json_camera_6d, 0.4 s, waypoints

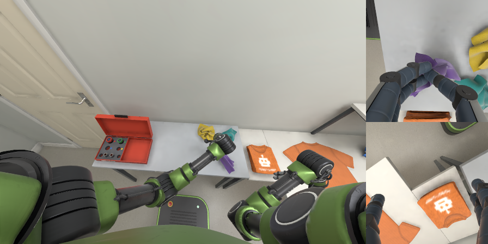R 556 313 622, 0 59 81, -87 -40 29, 126, tips 0 -75 146, 12 74 147, -12 74 147. L 208 178 798, 1 59 81, 12 -80 58, 0, tips 0 4 145, 12 -2 146, -12 -5 147. Base. Camera 881, 0 -59 -81
{"right": {"position": [0.556, 0.313, 0.622], "rotation": [-0.497, 0.701, -0.510, -0.868, -0.403, 0.292], "gripper": 0.126, "thumb": [0.000, -0.075, 0.146], "index": [0.012, 0.074, 0.147], "middle": [-0.012, 0.074, 0.147]}, "left": {"position": [0.208, 0.178, 0.798], "rotation": [-0.993, -0.095, 0.075, 0.121, -0.805, 0.581], "gripper": 0.000, "thumb": [0.000, 0.004, 0.145], "index": [0.012, -0.002, 0.146], "middle": [-0.012, -0.005, 0.147]}, "base": [0.000, 0.000, 0.000]}

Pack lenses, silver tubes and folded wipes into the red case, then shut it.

{"right": {"position": [0.556, 0.313, 0.622], "rotation": [-0.497, 0.702, -0.510, -0.868, -0.403, 0.292], "gripper": 0.126, "thumb": [0.000, -0.075, 0.146], "index": [0.012, 0.074, 0.147], "middle": [-0.012, 0.074, 0.147]}, "left": {"position": [0.182, 0.133, 0.749], "rotation": [-0.993, -0.094, 0.066, 0.115, -0.802, 0.587], "gripper": 0.000, "thumb": [0.000, -0.021, 0.129], "index": [0.012, 0.016, 0.136], "middle": [-0.012, 0.017, 0.135]}, "base": [-0.001, 0.001, 0.000]}
